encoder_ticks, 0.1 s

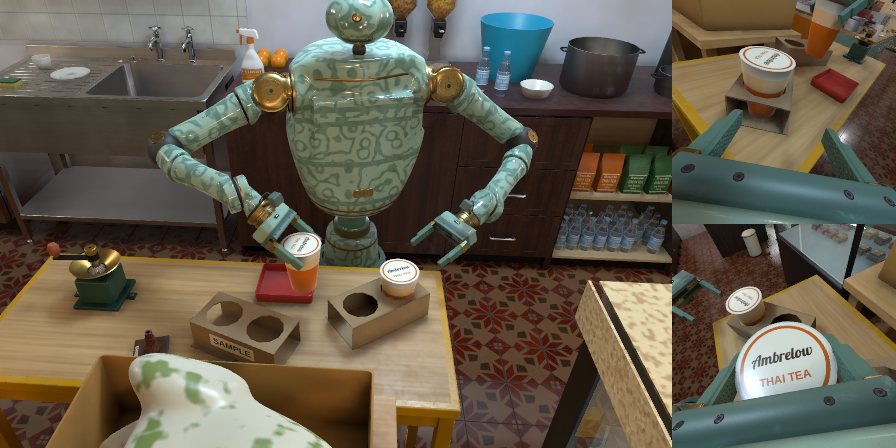R joints 35 70 -44 121 -100 43 -38, 445 -205 200, 41 70 -58, 86 -51 -1, 93. L joints 16 58 -48 115 -79 26 -74, 381 123 106, 35 -86 -37, -93 -37 1, 98. Torso joints 398. Base. Camera 1397 -312 936, -81 15 -57, 18 98 0
2442,2843,1547,3421,905,2541,1616,93,2234,2704,1504,3361,1153,2339,1211,98,398,0,0,2048

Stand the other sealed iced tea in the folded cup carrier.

2567,2674,1487,3304,883,2690,1493,87,2232,2704,1505,3361,1155,2339,1208,98,398,0,0,2048
